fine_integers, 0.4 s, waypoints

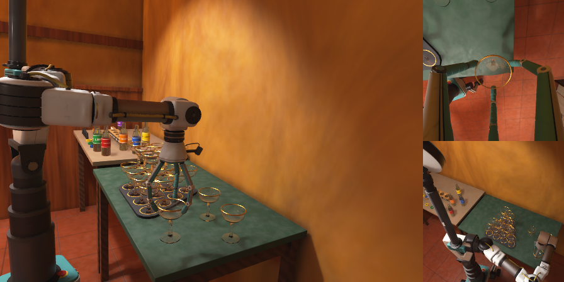R 217 -602 160, 0 0 -100, -79 -61 0, 80, tips 0 -46 199, 40 23 199, -40 23 199. Base. Camera -309 -1207 534, 74 65 -20, 67 -74 7
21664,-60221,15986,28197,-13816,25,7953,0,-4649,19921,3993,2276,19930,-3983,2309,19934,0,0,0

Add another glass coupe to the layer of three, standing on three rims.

27075,-49495,27941,28199,-13800,-48,6493,0,-3516,19816,2470,1375,19732,-2433,1398,19728,-5,19,-1
